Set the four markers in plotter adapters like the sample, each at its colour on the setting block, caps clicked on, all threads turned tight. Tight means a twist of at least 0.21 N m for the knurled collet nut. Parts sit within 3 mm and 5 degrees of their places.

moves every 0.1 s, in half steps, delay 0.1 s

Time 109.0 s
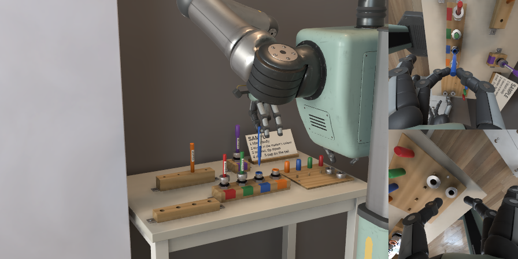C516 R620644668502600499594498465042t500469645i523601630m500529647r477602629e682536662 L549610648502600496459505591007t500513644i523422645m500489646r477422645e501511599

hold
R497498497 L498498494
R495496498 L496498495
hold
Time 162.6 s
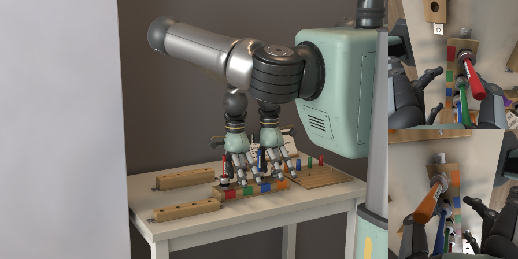C516 R556645645501600498542497409040t500471645i523602629m500528647r477602629e619539662 L528645633501600497458503591039t500530645i523400631m500472647r477398629e482533592

R468500549 L466500550
R476498509 L476498511
R481498479 L482496481
R476498466 L477498468
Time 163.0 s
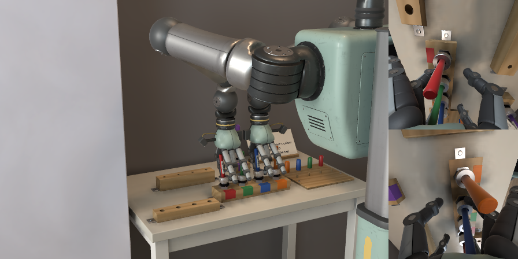C516 R550645654502600498542497409041t500471645i523602629m500529647r477602629e614539660 L522645641501600497458503591040t500530645i523400631m500472647r477398629e483533593

R462498474m500498499 L463500476
R454498492m500495499 L454500492
R463500497m500492498 L460500496m500507499e491494488
R480500488m500489498 L479500489m500511499
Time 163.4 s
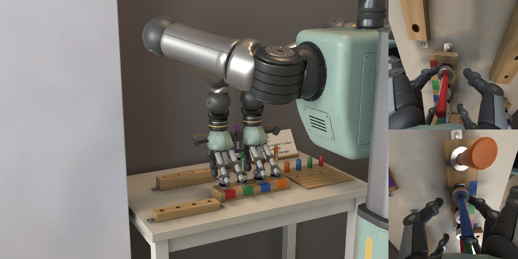C516 R542645650502600498542497409046t500471645i523602629m500534647r477602629e608540657 L515645637501600498458503591046t500530645i523400631m500465647r477398629e479533589

R510498455m500493499 L510498455m500506499
R532496428m500499500 L532496428m500501500
R532496451m500502501 L532494451
R524498491 L524496491
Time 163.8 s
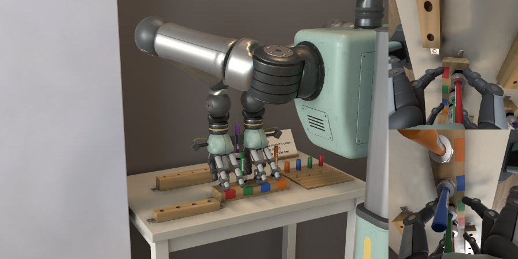C516 R545645639501600498542498409038t500471645i523602629m500526646r477602629e609541657 L517645627501600498458502591038t500530645i523400631m500473646r477398629e475532584

R523500521 L523500521m500499500
R529502532 L529502532
R543502522 L545500521t500499500
R552500506 L551498504t500497500
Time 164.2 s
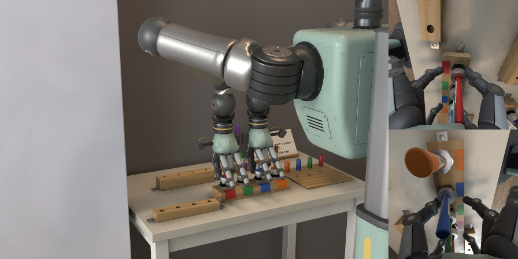C516 R548645644501600498542498409042t500468645i523602629m500527647r477602629e612540659 L520645631501600498457502590042t500533645i523400631m500473647r477398629e478532587

R543498496t500505500 L543496496t500495500e519498521
R524496501t500507499 L526498501t500493499
R493498537t500506499 L493500537
R468502568t500502500e479498491 L468502568t500499500
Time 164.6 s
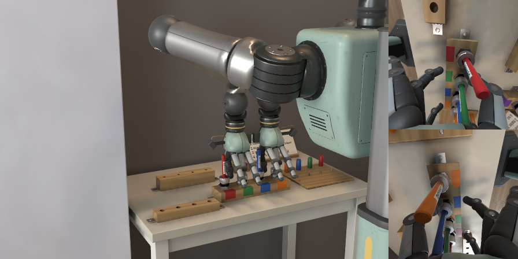C516 R556645645501600498542498409039t500471645i523602629m500527647r477602629e619540662 L528645633501600498458502591039t500529645i523400631m500473647r477398629e482532592

R466502550t500499500 L468502549
R475498512 L476500511t500501500
R483498479t500499500 L481496479
R476496466 L477496468
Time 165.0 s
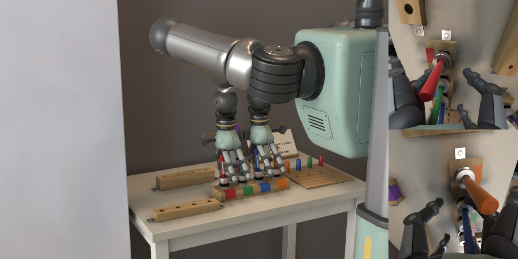C516 R550645654502600498542497409041t500471645i523602629m500529647r477602629e614539660 L522645641502600497458503591039t500529645i523400631m500472647r477398629e483533594

R462498474 L463500476
R454500492m500495499 L454500492i500497497
R463500497m500492498 L461500498m500507499
R480498488m500490498 L479498489m500510499
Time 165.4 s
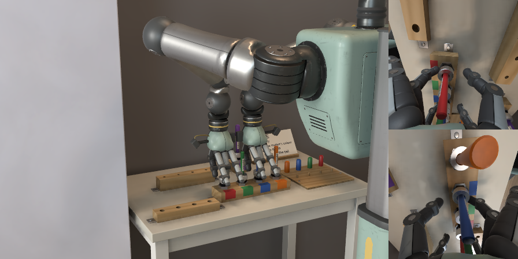C516 R542645649502600498542497409045t500471645i523602629m500533647r477602629e608540657 L515645637501600498458503591046t500529645i523399631m500466647r477398629e479533589

R510498455m500493499 L509498456m500508499e486496482
R533496429m500499500 L532496428m500502500e485492478
R534496450m500502501 L534494448m500499500
R524498491 L526496490m500498500
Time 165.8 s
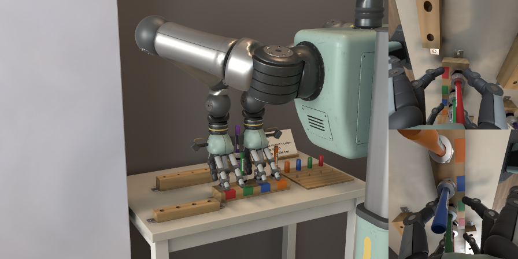C516 R545645639501600498542498409037t500471645i523602629m500526646r477602629e609541657 L517645627501600498458502591037t500529645i523400631m500474646r477398629e475531584

R521500522 L523500521
R528502532 L530502533
R543502522 L543500522
R551498504 L551498504
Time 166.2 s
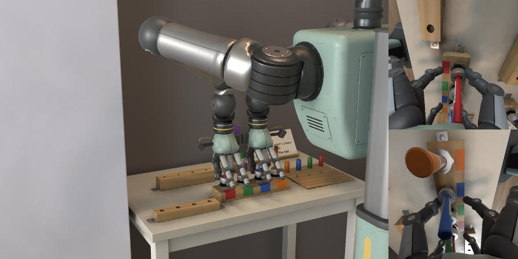C516 R548645644501600498542498409042t500468645i523602629m500527647r477602629e612540659 L520645632501600498457502590042t500533645i523400631m500473646r477398629e478532588

R543498496 L543496496t500495499
R524498501t500506499 L526498501t500493499
R493500537t500505499 L495500536
R470500567t500502500 L470502567t500499500
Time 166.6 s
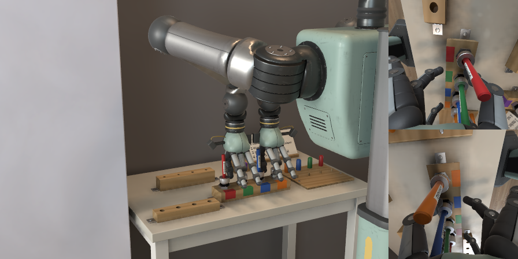C516 R556645645501600498542498409040t500470645i523602629m500527647r477602629e619540662 L528645633501600498458502591039t500529645i523400631m500473646r477398629e482533592

R468502549 L466502550
R475500512 L475500512t500501500
R481496479t500499500e473496487 L482496481
R476496466e472498487 L477496468e481492478
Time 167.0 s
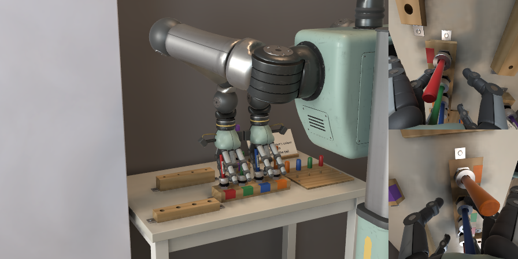C516 R550646654502600497542497409040t500471645i523602629m500529647r477602629e615541660 L522645641501600497458503591039t500529645i523400631m500472646r477398629e483534593

R460498475 L463500476
R454498492m500495499 L454500492
R463498497m500492498 L461500498m500507499
R480500488m500489498 L479500489m500510499
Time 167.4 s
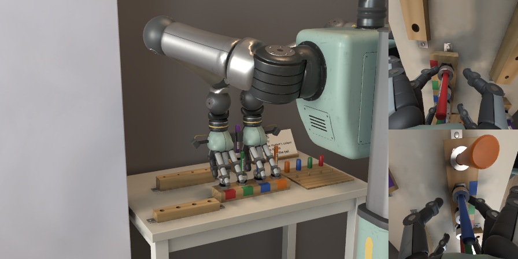C516 R542645649502600498542497409046t500470645i523602629m500534648r477602629e608541657 L515645637501600498458503591046t500529645i523400631m500465647r477398629e479533589

R510500455 L508498454m500509499
R533496429m500499500 L532496428m500502500
R534494450m500502500 L532494451m500499500
R524498491 L525496492
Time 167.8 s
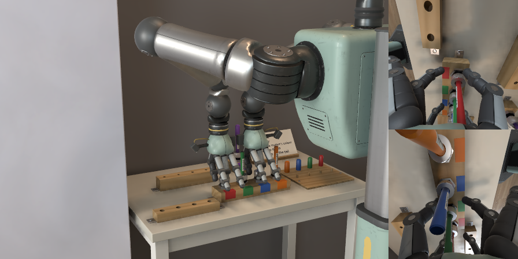C516 R544645640501600498542498409037t500470645i523602629m500525646r477602629e608541657 L517645628501600498458502591036t500529645i523400631m500475646r477398629e475532584

R521500522 L523500521m500498500
R528502532 L529500532e525500531
R543502522t500501500 L545500521e528500532
R551498504 L551498504e520502524
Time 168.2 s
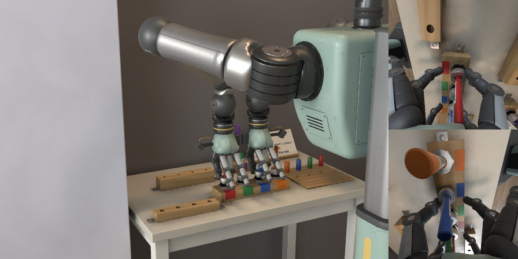C516 R548645644501600498542498409042t500468645i523602629m500527646r477602629e612541659 L520645631501600498457502590042t500532645i523400631m500473647r477398629e478532588

R543498496t500505500 L545496495t500495500e516504519
R528498495t500506499 L530498495t500494500e515506518
Rt500506499 Lt500496500e511504511
R503500501t500502500 L503500501t500499500
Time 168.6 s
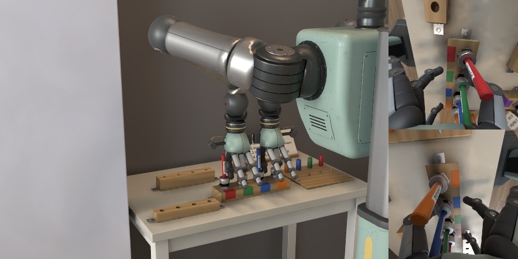C516 R556645644501600498542498409039t500471645i523602629m500527646r477602629e619540662 L529645632500600498458502591039t500529645i523400631m500472647r477398629e482532592

Rt500499500
Rt500499500 Lt500501500
Rt500499500
hold
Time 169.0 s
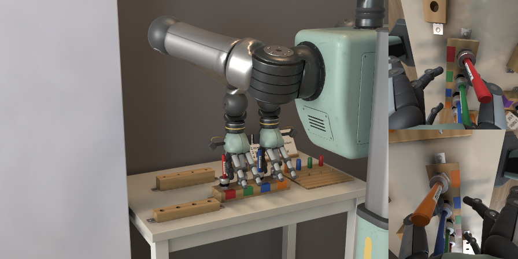C516 R556645644501600498542497409039t500471645i523602629m500527646r477602629e619540662 L528645632501600498458503591039t500529645i523400631m500472647r477398629e482532592

hold
hold
R482498537 L482500537
R466500567 L464500568
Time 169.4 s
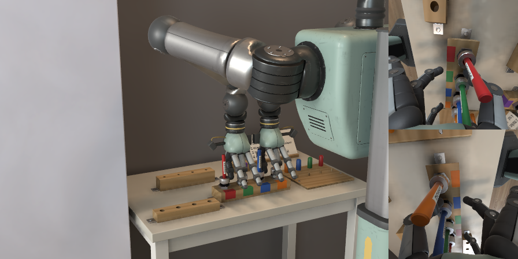C516 R556645645501600498542497409039t500471645i523602629m500527646r477602629e619540662 L528645633501600498458503591039t500529645i523400631m500472647r477398629e482532592

R468500549 L468500549
R475500512 L476500511
R479496480 L479496480
R476496466m500498501 L477496468
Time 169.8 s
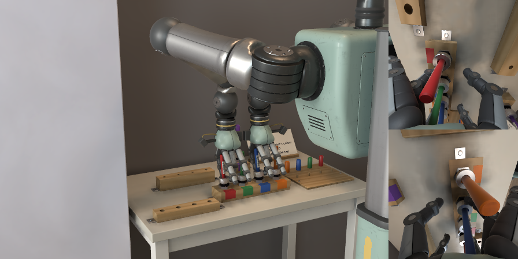C516 R550646654502600498542497409040t500471645i523602629m500529646r477602629e615541660 L522646641502600497458503591040t500529645i523400631m500472647r477398629e483533594

R462498474 L463500478
R454500492m500495500e462500480 L455500494m500504500
R463500497m500492499 L461500498m500507499
R481498490m500490498 L479498489m500511499
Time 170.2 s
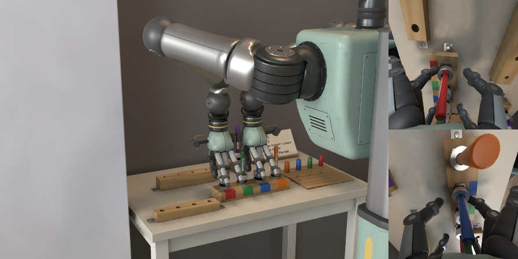C516 R542645649501600498542497409045t500471645i523602629m500533648r477602629e609541657 L515645637501600498458503591046t500529645i523400631m500465648r477398629e479533589

R510498455 L510498455m500509499e486492482
R533496429m500499500 L534496427m500502500
R534496450m500502500 L532494451m500498500
R524498491 L525496492
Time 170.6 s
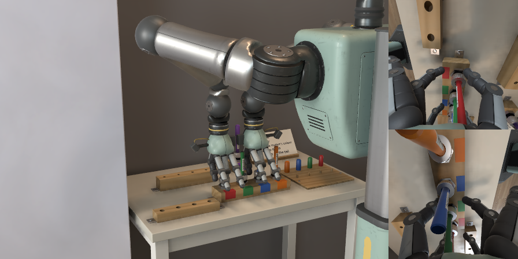C516 R545645639501600498542498409037t500471645i523602629m500526646r477602629e609541657 L517645627501600498458502591037t500529645i523400631m500474647r477398629e475532584

R521500522 L523500521
R528502534 L529502532
R543500522 L543500522
R551498504 L551496504t500497499
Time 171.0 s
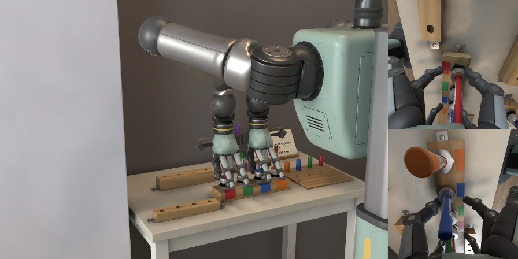C516 R548645644501600498542498409041t500468645i523602629m500527646r477602629e612540659 L520646631501600498457502590042t500533646i523400631m500472647r477398629e478532588

R543498496 L545496495t500494499
R525498497t500506499 L525498497t500493499
R481500507t500506499 L481500507t500494499
R448502516499494498500t500502499 L449502518500494500500t500499500
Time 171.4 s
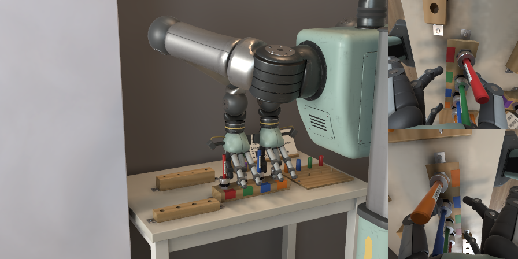C516 R555645644501600498542498409040t500470645i523602629m500527646r477602629e618540662 L527645632500600498458502591039t500529645i523400631m500472647r477398629e482533592

R458500512499464498500 L458502512500464500500e486504486
R484498502500432500500 L482500503500432500500e487512490
R501496497501420502500t500499500 L501496497502420499500t500501500e487518490
R506496500501424502500 L506496498501424502500
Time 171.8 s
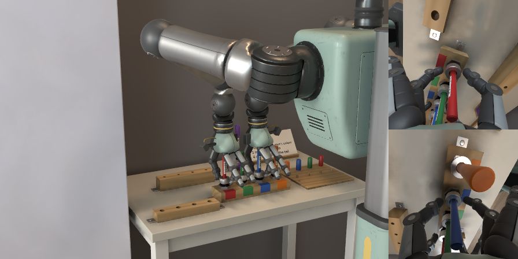C516 R548645647502600498570497429039t500471644i523602629m500527646r477602629e611539658 L520646634502600498430503571038t500529645i523400631m500472647r477398629e479534589

R504498499500452500500 L504498499501452502500
R500500500500482500500 L503498501500482500500
hold
hold
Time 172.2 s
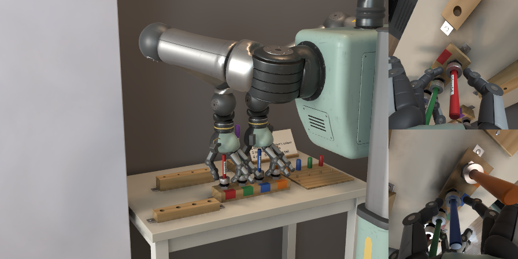C516 R548646647502600499588497453039t500471644i523602629m500527646r477602629e609536657 L520645634502600499412503547039t500529645i523400631m500472647r477398629e477536588

R504498499
hold
hold
hold
R506498498500502500500t500502500m500497500 Lt500497500i500498498m500504500
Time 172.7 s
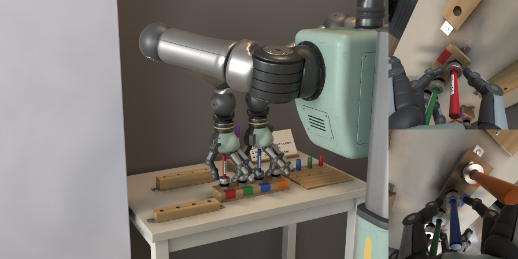C516 R548645647502600499588498452039t500471644i523602629m500527646r477602629e610536657 L520645634502600498412503548039t500529645i523400631m500472647r477398629e477536588

Rt500504500m500495500 L502498499500502500500t500495500m500505500
R506498498 Lm500505500
Rt500504500m500496500 Lt500495500m500505500
Rt500504500m500496500 Lt500495500m500505500
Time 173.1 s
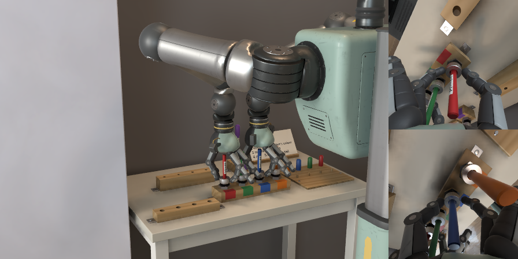C516 R549645646502600499588497452032t500474644i523602629m500523646r477602629e610536657 L520645634502600498413503548031t500526645i523400632m500477647r477398629e477536588

Rt500499500m500496500 Lt500501500m500505500
Rm500496500 Lt500488496i500499499m500518493r500502502
Rt500506499i500499500m500491498r500499501 Lt500476490i500501501m500534482r500505504
Rt500520494i500496504m500474489r500496503 Lt500466483i500504504m500545471r500506505
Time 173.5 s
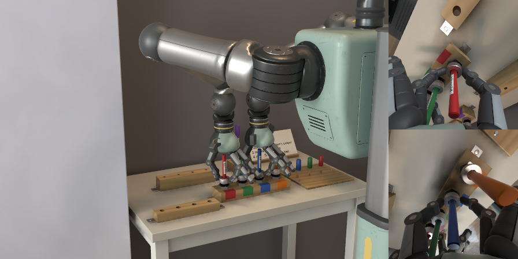C516 R549645646502600499587497452029t500473645i523602629m500520647r477602629e610536657 L520645634502600498413503548026t500525645i523401632m500480646r477398630e477536588

Rt500531487i500494505m500461477r500494505 Li500506505m500543473r500506505
Rt500533484i500494505m500457472r500494505 Li500507505m500544473r500506505
R502498499500508500500t500533484i500494505m500456471r500494505 L504498499500506500500t500470486i500507505m500541475r500506505
R502498499500542500500i500494505r500494505e501510502 L504498499500542500500t500476490i500506504m500534482r500507505
